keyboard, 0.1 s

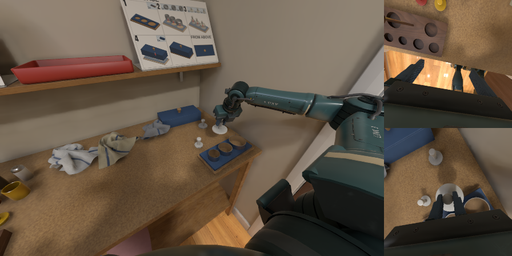R 144 352 537, -12 90 41, 97 1 25, 23. L -460 262 51, 0 100 0, 85 0 52, 110. Base. Head -32 36. Camera 520, 0 58 81, 100 0 0

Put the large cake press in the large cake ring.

R> d13 s6 e1 x3
